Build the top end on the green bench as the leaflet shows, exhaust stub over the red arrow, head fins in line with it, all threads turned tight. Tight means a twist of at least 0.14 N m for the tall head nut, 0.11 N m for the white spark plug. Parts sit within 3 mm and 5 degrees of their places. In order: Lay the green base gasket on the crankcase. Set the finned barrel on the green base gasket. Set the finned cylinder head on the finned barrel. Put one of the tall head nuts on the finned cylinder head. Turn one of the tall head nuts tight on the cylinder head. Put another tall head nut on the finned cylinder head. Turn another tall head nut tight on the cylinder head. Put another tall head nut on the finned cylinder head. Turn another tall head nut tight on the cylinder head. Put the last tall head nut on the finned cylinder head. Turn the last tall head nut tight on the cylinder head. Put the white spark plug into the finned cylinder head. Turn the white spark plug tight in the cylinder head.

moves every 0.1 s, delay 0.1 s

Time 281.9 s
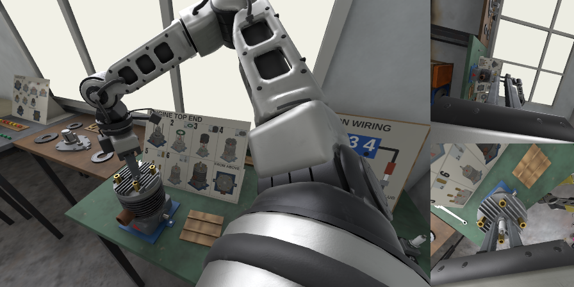C534 R443579333500600500569500427022e508494339 L369576229516500599500400500013e425583145 E440534

R500501501500444500500
R500500500500443500500e504511507
R500499500501443500500
R500500500501443500500
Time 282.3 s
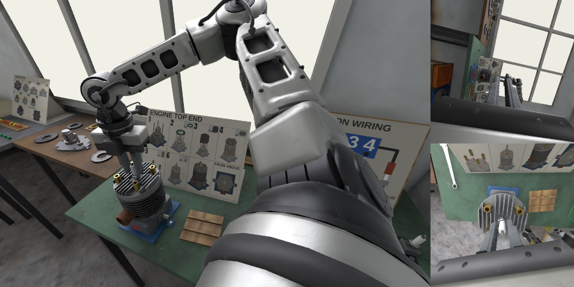C534 R443579334500600500600500502022e510499343 L369576229516500599500400500013e425583145 E440534

R500500499500443500500e503511506
R500500500500444500500
R500500501500444500500
R500500500500443500500
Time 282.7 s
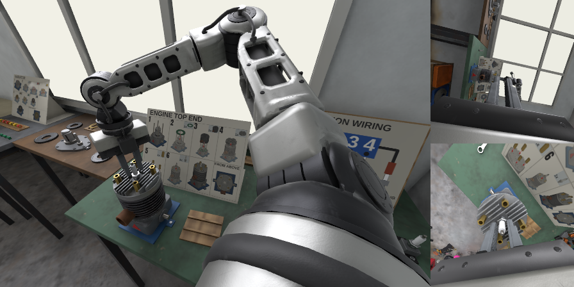C534 R443579333500600500566500575022e511503345 L369576229516500599500400500013e425583145 E440534

R500500500500443500500e502510505
R500500500500443500500
R500501500500444500500e500500500
R500501499500444500500
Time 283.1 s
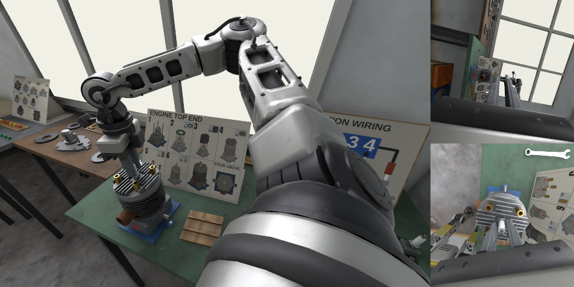C534 R443579333500600500488500599022e512506347 L369576229516500599500400500013e425583145 E440534

R500500499500443500500
R500500500500443500500e500499500
R500500501500443500500
R500499500501443500500
